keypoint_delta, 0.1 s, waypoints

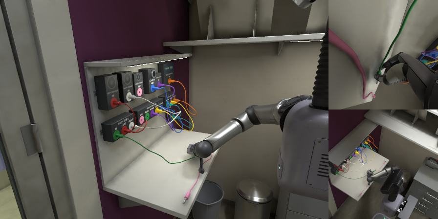R 152 524 894, 49 62 62, -79 0 62, 7, tips 13 25 104, 13 53 106, 6 37 62, -8 34 56. Base. Camera 534, -1 30 96, 100 4 0

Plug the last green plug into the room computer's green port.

R500501500495500504505500496t500504500i501494500m500500500r500500500 B500500500
